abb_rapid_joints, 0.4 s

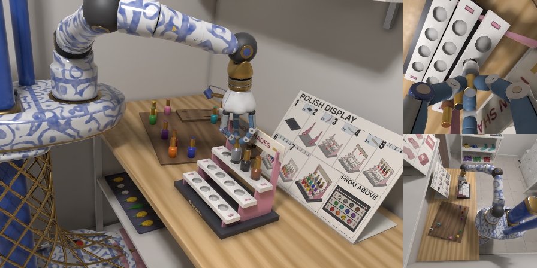R joints -84 -64 -107 88 -61 70 -17, 386 -426 193, 11 1 -99, 99 0 11, 11, tips 0 -12 146, 12 7 146, -12 7 146. Torso joints 589. Base. Camera -201 -1143 626, 50 76 -42, 86 -51 10
MoveAbsJ [-83.7,-64.3,-106.9,87.9,-60.7,69.8,-16.5], vmax, fine, tool0;
g_MoveTo 10.6;
Set_thumb [0.0,-12.3,146.2];
Set_index [12.0,7.3,145.6];
Set_middle [-11.8,6.7,146.1];
Set_torso [589.2];
Set_base [0.0,0.0,0.0];

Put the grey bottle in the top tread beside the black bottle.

MoveAbsJ [-83.8,-65.2,-107.8,88.2,-61.5,68.7,-16.2], vmax, fine, tool0;
g_MoveTo 0.0;
Set_thumb [0.0,-1.8,141.0];
Set_index [-1.0,0.2,137.6];
Set_middle [1.6,-2.9,138.0];
